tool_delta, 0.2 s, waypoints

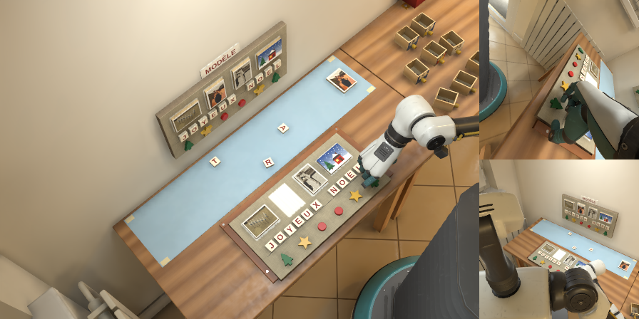R 252 1268 619, -2 99 13, -73 8 -68, 25, tips 16 19 109, 16 75 110, 7 44 74, -10 40 66, -21 39 59. Base. Camera 1298, -7 88 47, 100 8 0

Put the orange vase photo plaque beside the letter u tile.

R493506484500500500512t498491507i499508507m500500500l499500500 B500500500
